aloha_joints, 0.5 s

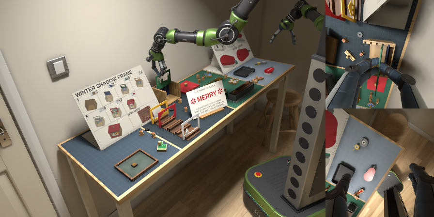R joints 15 -2 105 40 -85 106, 501 -256 1016, 13 0 -99, -51 -86 -6, 126, tips 0 -75 146, 12 74 147, -12 74 147. L joints 49 26 67 14 -61 156, 483 649 999, -9 -6 -99, 88 47 -10, 0, tips 0 6 145, 12 -8 147, -12 -8 146. Torso joints 827. Base. Camera -852 1083 1590, 82 -26 -51, -36 -93 -9
[0.849, 0.454, 1.172, 0.237, -1.073, 2.730, 0.00, 0.000, 0.006, 0.145, 0.012, -0.008, 0.147, -0.012, -0.008, 0.146, 0.266, -0.032, 1.829, 0.703, -1.475, 1.848, 1.00, 0.000, -0.075, 0.146, 0.012, 0.074, 0.147, -0.012, 0.074, 0.147, 0.827, 0.000, 0.000, 0.000]

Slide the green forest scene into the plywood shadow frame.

[0.885, 0.318, 1.170, 0.452, -0.745, 2.531, 0.00, 0.000, -0.009, 0.138, 0.012, 0.006, 0.140, -0.012, 0.005, 0.141, 0.266, -0.032, 1.829, 0.703, -1.475, 1.848, 1.00, 0.000, -0.075, 0.146, 0.012, 0.074, 0.147, -0.012, 0.074, 0.147, 0.827, 0.000, 0.000, 0.000]
